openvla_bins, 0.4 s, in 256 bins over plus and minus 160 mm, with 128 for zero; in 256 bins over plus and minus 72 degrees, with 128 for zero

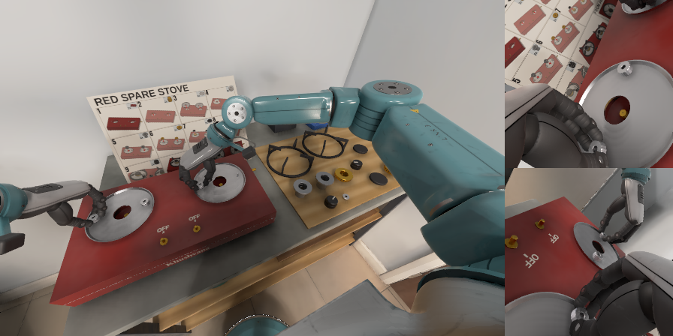R -143 41 463, -10 72 69, -94 15 -30, 11, tips 15 34 124, 24 60 125, 7 60 125. L -373 114 392, -8 71 70, -17 68 -71, 11, tips 16 -33 124, 23 -60 124, 6 -60 125. Base. Head -23 46. Camera 1276, 0 -70 -72

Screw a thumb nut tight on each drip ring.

128 129 128 124 158 157 0 128 128 128 128 128 128 128 128 128 128 128 128 125 158 157 0 128 128 128 128 128 128 128 128 128 128 128 128 128 128
